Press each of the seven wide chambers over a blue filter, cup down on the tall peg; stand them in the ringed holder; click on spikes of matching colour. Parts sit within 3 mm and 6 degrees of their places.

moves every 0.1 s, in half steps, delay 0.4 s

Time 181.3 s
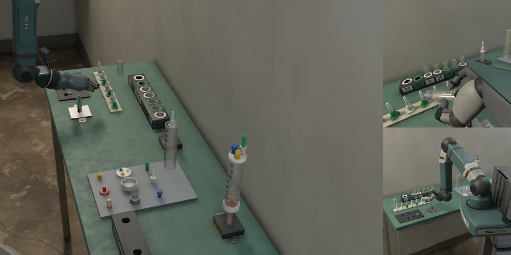C534 R431723640530566569594491468008t518530607i518562608m506544568e387607610

R557496547437452482500t500502498i500497498
R557498547441452483500i501496498m500500498
R557500547441450483500
R557502547443450481500m500501498
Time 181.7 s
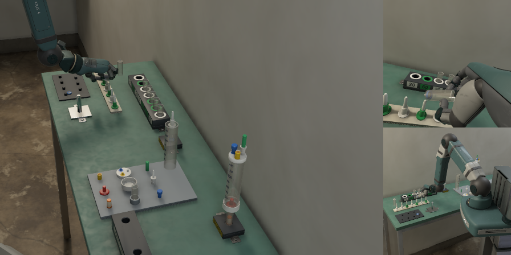C534 R444721649522588542596473506008t518530607i518562608m506544568e383601610

R557504547443448481500
R560506552445448482500
R562510553447448481500
R557512547456456485500
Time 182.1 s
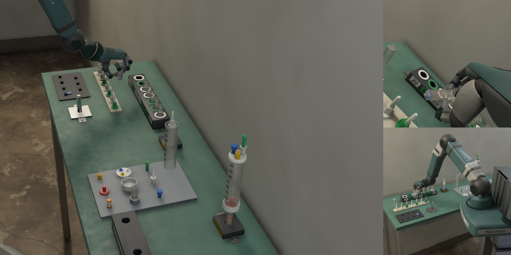C534 R456721657525596509583474550008t518531606i518562607m506544566e382601613

R546512537470466488500
R527508522483482492500
hold
Ri500497499
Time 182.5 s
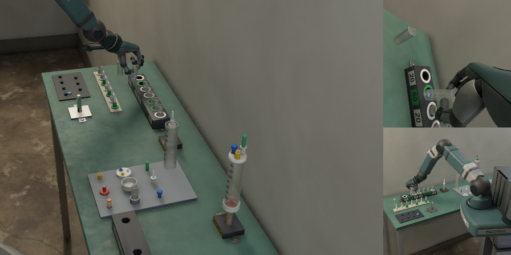C534 R469722666538591485555491583008t518531606i518562607m506545565e384609618

Rt500500499m500499501
R501502502m500499502
R501502502500500500500
R500506500501498498500t500501500m500500502
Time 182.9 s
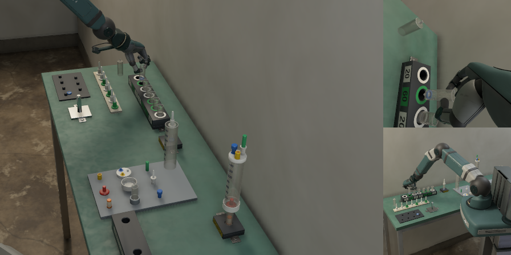C534 R474723670544587480545498589008t518531606i518562608m506545565e386616620

R502512499502498491500
R502516499502498491500
R502518499500498494500
R500520500
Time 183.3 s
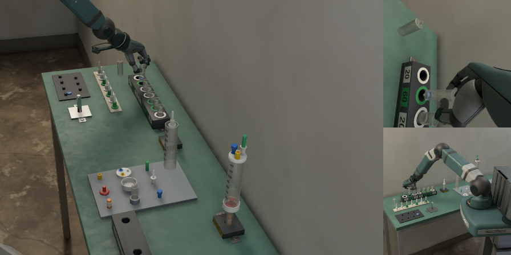C534 R474723670545587480545498589008t518530606i518562608m506544567e386616620

R500524500
R500528500
R501532502
R500528500
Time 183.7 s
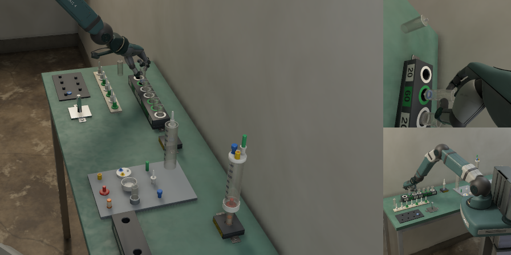C534 R474725670549585481543495590008t518530607i518562608m506544568e387617621

R500516500
hold
hold
Ri501498499
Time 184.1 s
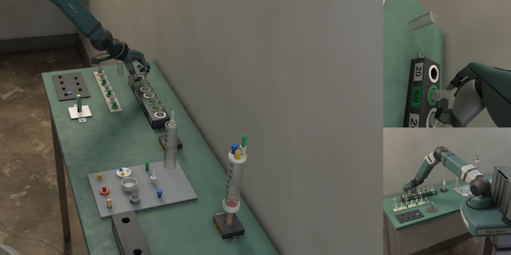C534 R474732670549585481543495590008t518530607i518562608m506544568e388621621

Rt500501500i500499500
Rt500499500i500501500
Rt500496501i500503500
Rt499495500i499504500
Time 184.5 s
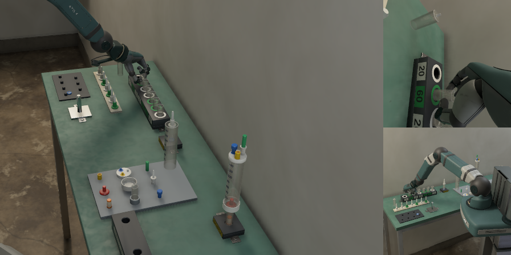C534 R474732670549585482543495590008t518530607i518562608m506544568e388622621

hold
Ri499503500m500500503
Rm500500505
R501500502t500501500
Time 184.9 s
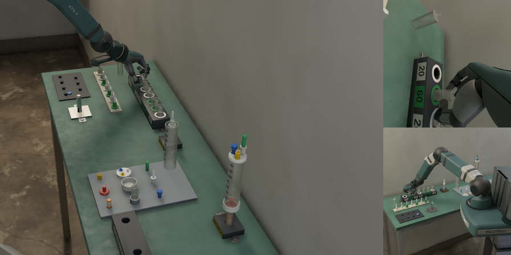C534 R474732670549585482543495590012t518528607i518564608m506544568e388622621

R501480502m500500503
R498460501t501505500i501495500m500500502
R482460497504502501500t501505500
R460476492507506504500t500504500i500495500
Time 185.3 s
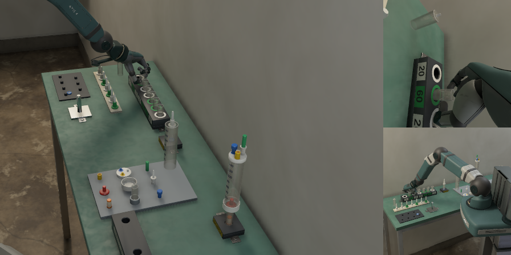C534 R474732670549585482543495590016t517525607i517568608m506544571e388622621

R432488486514510506500i501495500
R410496481522516511500t500502500i501495500
R397500479527520513500t500502500i501495500
R395504479529522515500t500503500i500495500
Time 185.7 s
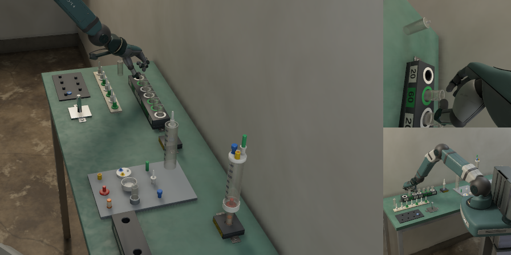C534 R472726670549586483544493590010t518529607i518564608m506544574e386617621

R394508477531522516500t500503500i500495500
R394512477534524518500t500504500i500495500
R395514479534522518500i501495499
R395518479532520518500t500503499
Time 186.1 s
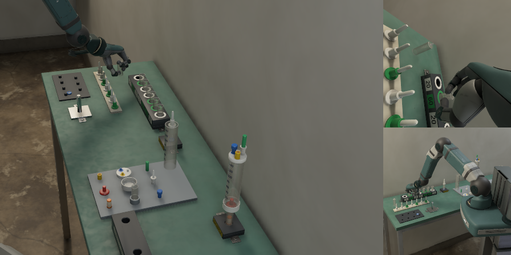C534 R452724666541591492555483582004t518532607i519558608m506544574e381606620

R397520479528518519500t500503499
R399524480526514518500t500503500
R417524484520510513500t500504500
R439522488513506509500t500505500
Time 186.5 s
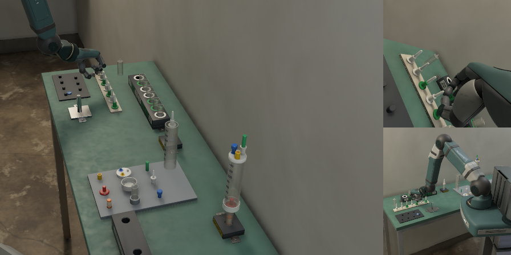C534 R433726663531595507568473568000t518536607i519553608m507544574e377600620

R467514495505502505500t500501499
Rt500502498i500497499m500500498
Rm500500497
R501502502500500500500m500500497
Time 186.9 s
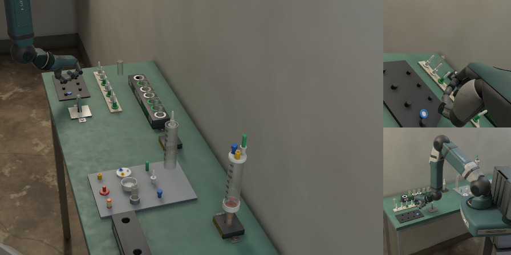C534 R410731658521595523578469554000t518539607i519551608m507544574e375601624

Rm500500497
Rt501502499i500499499
Rt510506501i498510507m499500502
Rt531519498i495539513m498507533
Rt542534489i503573502m496547556
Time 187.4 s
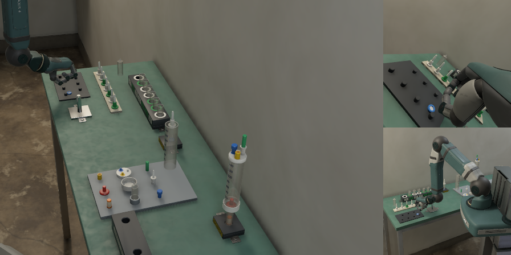C534 R408732658520595525579470553000t517539606i519551608m507544571e375603625

Rt535544477i507576483m496601532
Rt512546469i510551477m500595503
Rt496534474i507521484m502557481
Rt490518487i503503497m502516489
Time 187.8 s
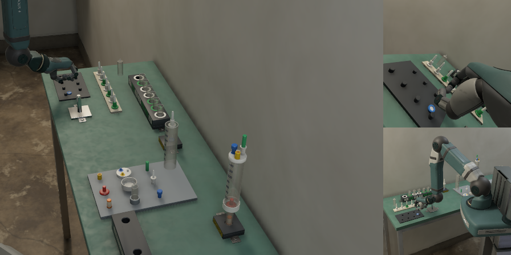C534 R408732658520595525579470553000t530545608i517564616m506543579e375603625

Rt494503499i498492508m500501500
Rt497486509i492463525m499463517
Rt490471513i491431527m500415504
Rt478458508i495421514m502407468
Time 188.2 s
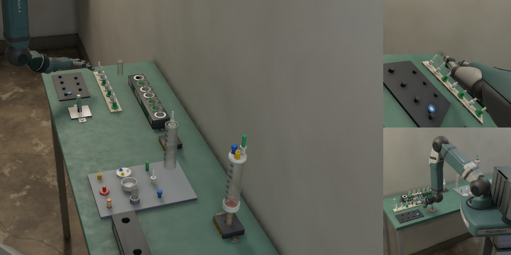C534 R408732658520595525579470553028t562600575i525641599m504645610e375603625

Rt469458497i499447502m503440449
Rt476469493
Rt487484496i500494499
Rt494493498m500499496
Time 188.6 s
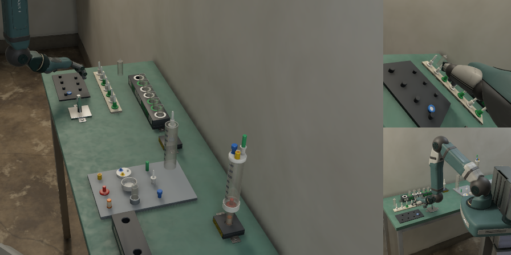C534 R408732658520595525579470553000t550583587i516590628m503582623e375603625

R500504500t497497499i501495498
R500518500t498498499
R500532500t499499499
R501536502
